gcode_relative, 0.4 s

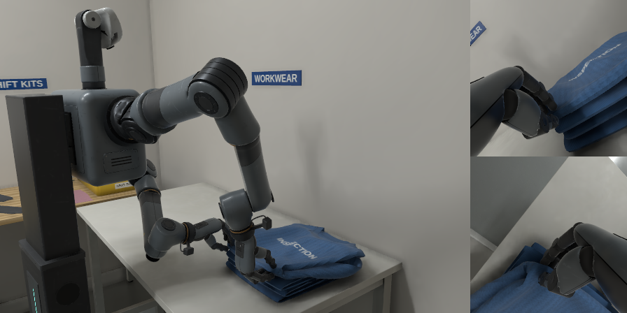R 314 -419 889, 81 -10 -58, -57 5 -82, 10, tips 17 34 123, 25 60 125, 6 63 126, -14 62 122. L 342 -208 884, 62 -7 -78, -78 10 -62, 8, tips 17 -36 123, 25 -60 125, 6 -62 125, -14 -63 122. Base. Camera -388 -1082 1405, 65 73 -20, 75 -67 -3

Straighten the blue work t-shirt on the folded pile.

T1 G91 G1 X-7.6 Y1.2 Z4.0 A0.0 B0.0 C0.0 S42.8
T1 M100 (thumb) 0.0 -2.2 0.0
T1 M100 (index) 0.2 5.3 -1.0
T1 M100 (middle) 0.0 0.0 -1.4
T1 M100 (ring) -0.8 3.0 -0.8
T2 G91 G1 X-7.6 Y0.4 Z4.0 A0.0 B0.0 C0.0 S41.9
T2 M100 (thumb) 0.0 2.0 -1.2
T2 M100 (index) 0.7 -2.5 -1.0
T2 M100 (middle) 0.0 -6.4 -1.2
T2 M100 (ring) 1.0 0.4 -2.4
